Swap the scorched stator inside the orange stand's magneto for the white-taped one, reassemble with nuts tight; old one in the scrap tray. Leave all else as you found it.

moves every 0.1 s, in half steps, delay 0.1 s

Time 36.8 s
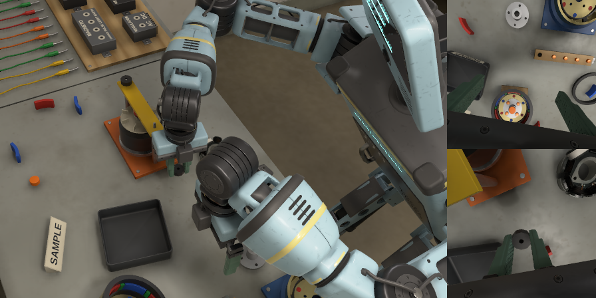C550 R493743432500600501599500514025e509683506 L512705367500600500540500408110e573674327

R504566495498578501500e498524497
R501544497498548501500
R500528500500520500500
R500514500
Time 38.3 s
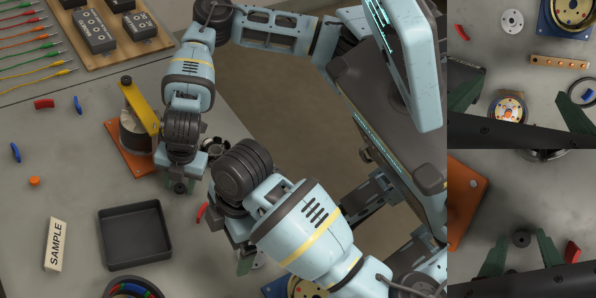C550 R493752431500600500595500469044e509686505 L521706367500600500540500408110e580670320

R498420504500558500500 L572498497e550470459
R493400509500574500500 L555500498e535484472
R489390516500584500500 L534500498
R480390528500588500500 L515500498
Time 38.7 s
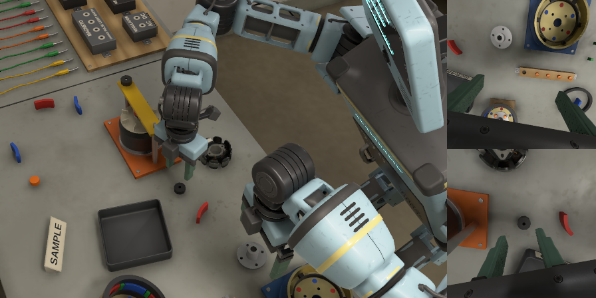C550 R492731433500600500567500426044e510677507 L534706366500600500540500408110e588666313

R472392540500590500500e515446521
R464404554500588500500e519452533
R455418566500588500500e520466537
R446436578500588500500e518480538
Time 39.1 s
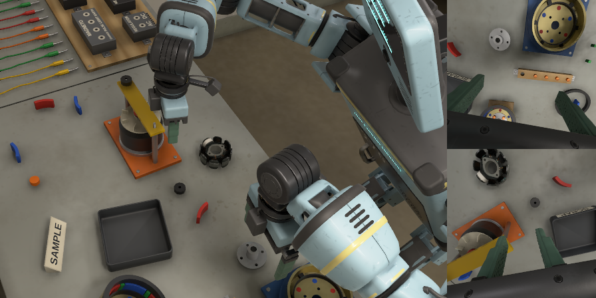C550 R485710444500600500506500400044e514667514 L534706366500600500540500408110e588666313

R440452587501588502500e519484540
R437474593501588502500e516496539
R435490599500590500500e516502539
R434508597500588500500
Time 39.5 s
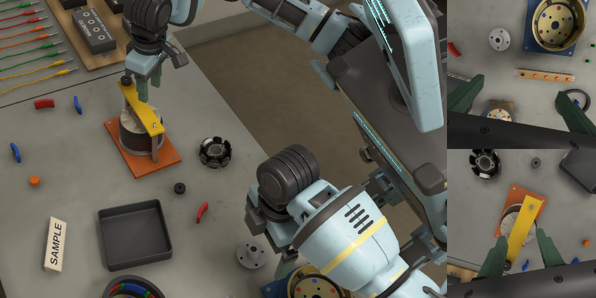C550 R471703464500600500442500419044e517666523 L534705366500600500540500408110e588666313

R437520593501586502500
R446534581501578502500
R457542565501566502500
R476548538501554502500e504516514
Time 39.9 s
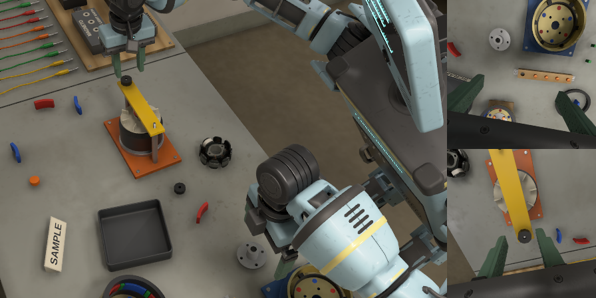C550 R459711483500600500405500470044e519670528 L534705366500600500540500408110e588666313

R492552514501544502500e505512513
R498546501500526500500
R499534498500512500500 L500500500
R500518500
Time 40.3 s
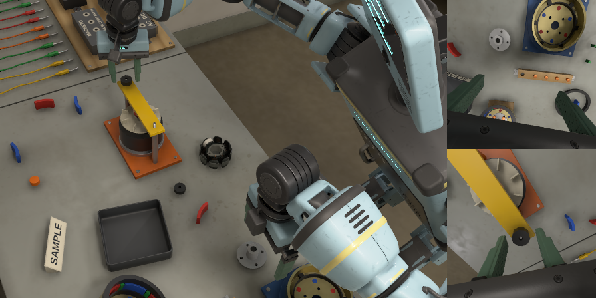C550 R458719484500600500401500487044e519673529 L534705366500600500540500408110e588666313

hold
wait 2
R502500499
R502500499500500500460
R502500499500500500460
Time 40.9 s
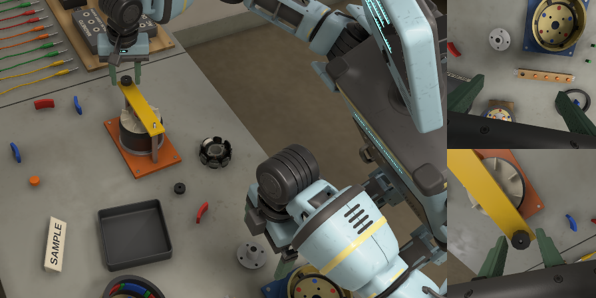C550 R459720484500600500401500487040e519673530 L534706366500600500540500408110e588666313

R502500499500500500460
hold
R500500500500492500500
R500500500500450500500
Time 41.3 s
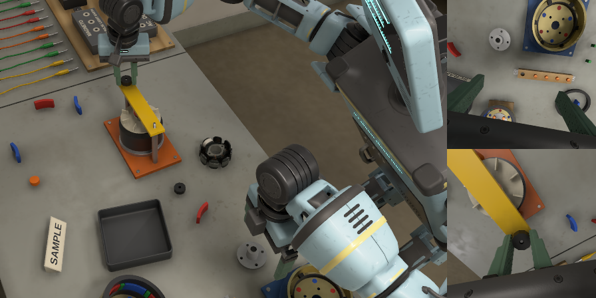C550 R459720484500600500401500486025e519673530 L534706366500600500540500408110e588666313

R500500500500406500500
R500500500500386500500e501498502
R500500500501382497500
R500500500501382497500
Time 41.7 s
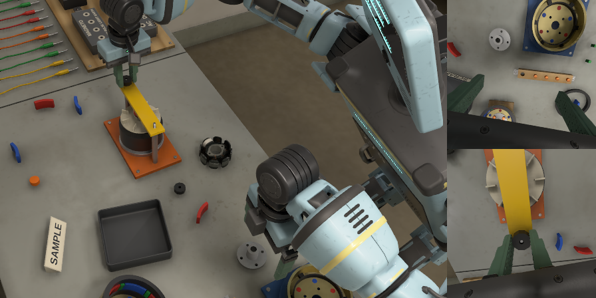C550 R459720484499600500441499419025e519674530 L534705366500600500540500408110e588666313

R500500500501382497500
R499500498502382499500e498498497
R499500498502380499500
R499500498503380498500
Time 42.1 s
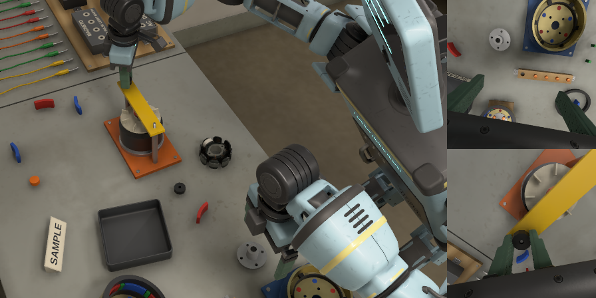C550 R459720484499600499525499403025e519674531 L534705366500600500540500408110e588666313

R499500498503382498500
R499500498502382499500e498500497
R499500498502380499500
R501500497502380499500
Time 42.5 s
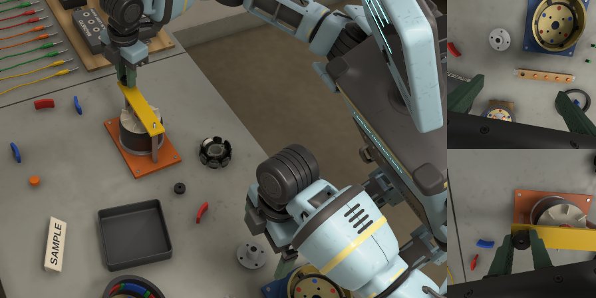C550 R459720484500600499586500449025e519675530 L534706366500600500540500408110e588666313

R501500497502382499500e499502498
R501500497502382499500
R501500497502382499500e498498497
R501500497502380499500
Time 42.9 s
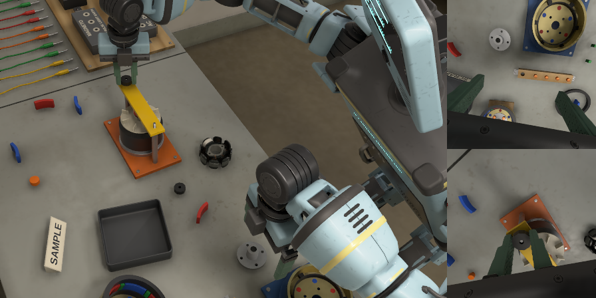C550 R459720484500600499594500535025e519676531 L534705366500600500540500408110e588666313

R501500497502382499500
R501500497503380501500e498498497
R501500497503380501500
R501500497504382500500
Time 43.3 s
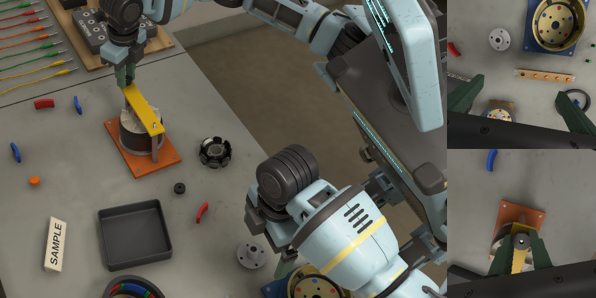C550 R459720484500600499531501595025e519676530 L534706366500600500540500408110e588666313

R501500497504390500500
R502500499502416499500
R502500499502450499519e498496497
R502500499503476501500
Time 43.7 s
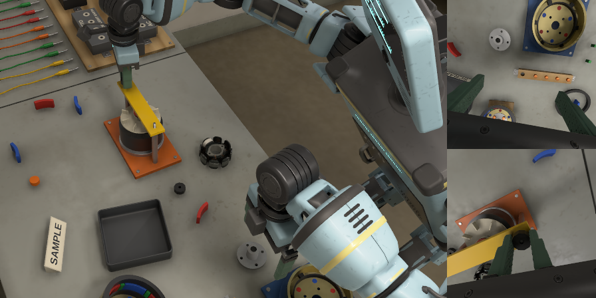C550 R459720484500600499462501593025e519677530 L534706366500600500540500408110e588666313

hold
R500500500
R500500500499506498500
R500500500500544500500
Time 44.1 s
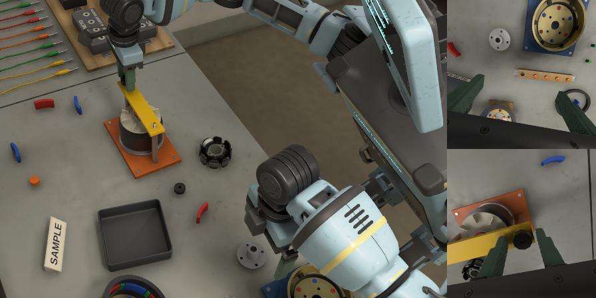C550 R459720484500600500457500591044e519677530 L534706366500600500540500408110e588666313

R500500500500588500500
R500500500500610500500e503494501
R500500500500614500500
R500498500499614503500
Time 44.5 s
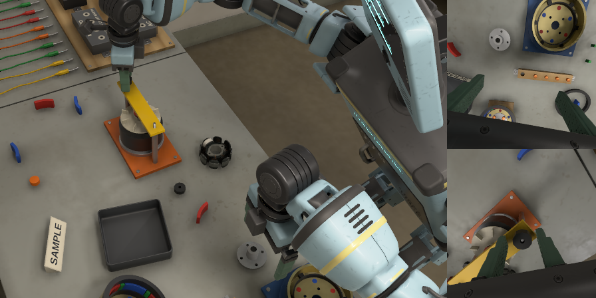C550 R459720484500600500519500598044e519676530 L534705366500600500540500408110e588666313

R500500500499614503500e501498502
R500500500500614500500
R500500500500614500500
R500500500498614501500e500494500
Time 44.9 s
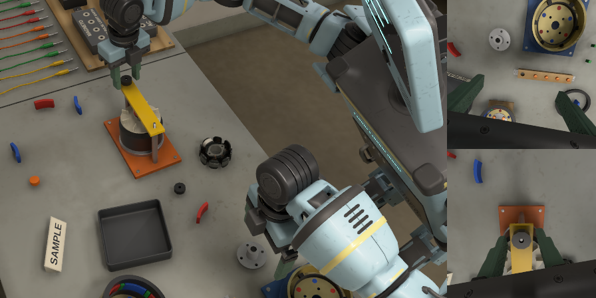C550 R459720484500600500592500540044e519676530 L534706366500600500540500408110e588666313

R500500500498614501500
R500498500501614502500
R500502500500614500500e499498498
R500502500498612501500
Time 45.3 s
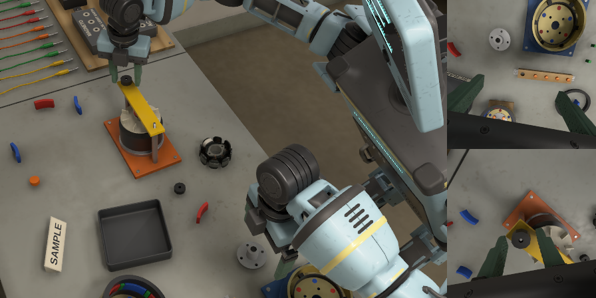C550 R459720484500600500590500456044e519675530 L534706366500600500540500408110e588666313

R501500502498614501500e501496502
R501500502500614500500
R500498500500612500500e502492499
R499500498500614500500
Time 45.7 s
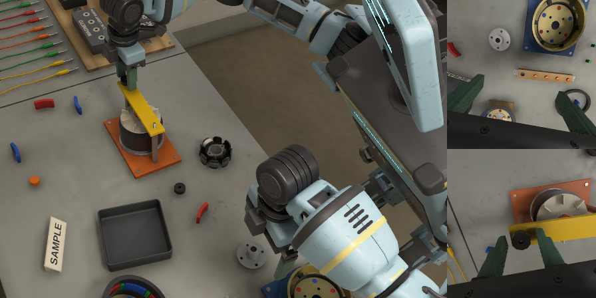C550 R459720484500600500536500407044e519674530 L534706366500600500540500408110e588666313

R500500500499610503500
R500500500501584502500
R500500500500550500460
R500500500500522500460
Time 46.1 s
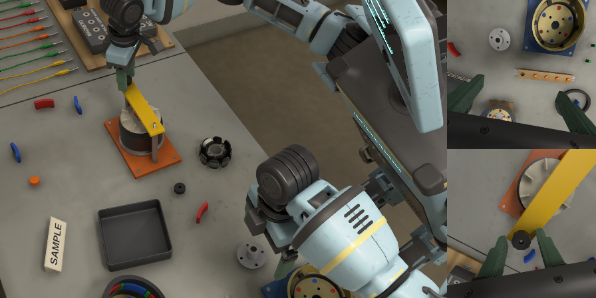C550 R459720484500600500465500406038e519674530 L534705366500600500540500408110e588666313

R500500500500508500461
hold
R499500498498494501500
R499500498500456500500e504494502
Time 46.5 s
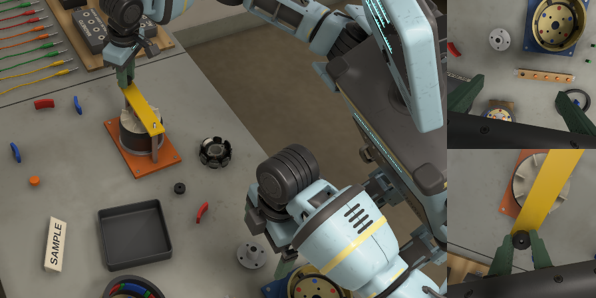C550 R459720484500600501462501408025e519675530 L534705366500600500540500408110e588666313

R499500498499412498500
R499500498499390498500
R499500498499386498500e500502500
R499500498501384497500
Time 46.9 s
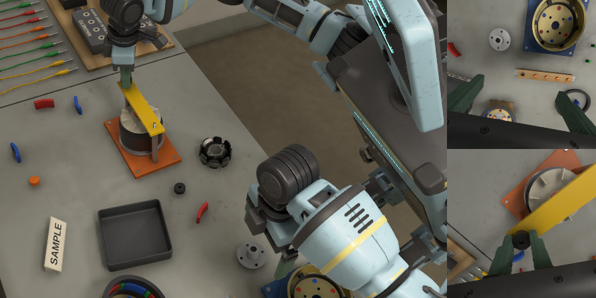C550 R459720484499600500525500403025e519675530 L534706366500600500540500408110e588666313

R499500498501384497500
R499500498501386497500e498500497
R501500497502384499500
R501500497502384499500
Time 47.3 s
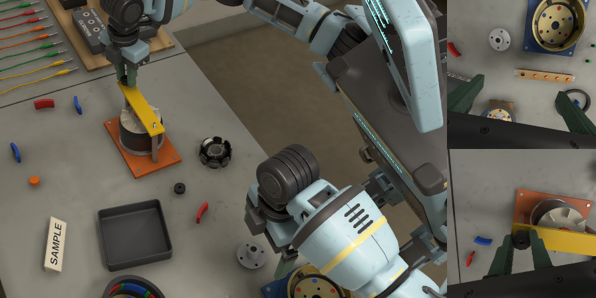C550 R459720484499600500594500465025e519675531 L534705366500600500540500408110e588666313

R501500497502384499500
R501500497502384499500e498498497
R501500497502386499500
R501500497503386498500
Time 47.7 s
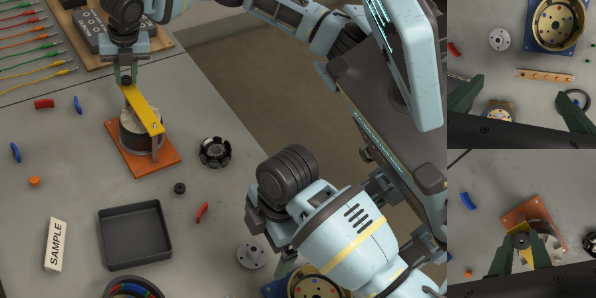C550 R459720484499600499592501538025e519676531 L534706366500600500540500408110e588666313

R501500497503384498500e496498493
R501500497502384499500
R501500497502384499500
R501500497503384498500
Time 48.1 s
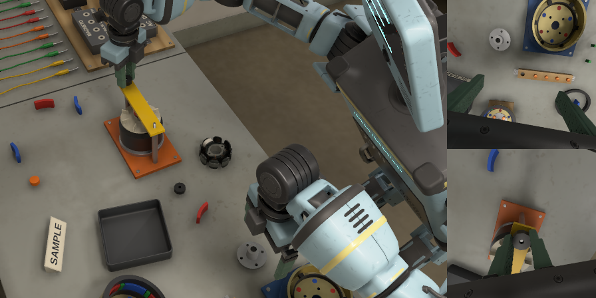C550 R459720484499600499521501598025e519677531 L534705366500600500540500408110e588666313

R501500497503388498500e501498497
R502500499502416499500
R502500499502448499519
R502500499503474501500
